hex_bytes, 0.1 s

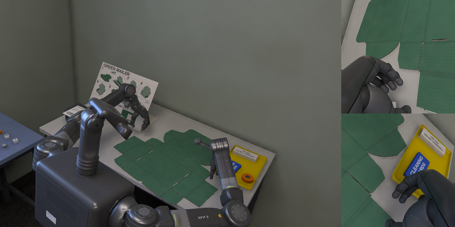R 299 944 1054, -9 99 -15, 50 17 85, 36, tips 15 21 124, 23 72 125, 6 72 125, -10 40 66, -22 39 60. L -80 943 1392, -17 98 0, -98 -17 1, 36, tips 15 -21 124, 21 -72 125, 4 -72 125, -12 -73 122, -27 -75 109. Base. Camera 1016, 5 52 85, 99 -10 0

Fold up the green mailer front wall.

7FA82C88C8008008009E78008008008008008008008008008008008008008008007E77D58908037FB80DA0E800800800800800800800800800800800800800800800800800800
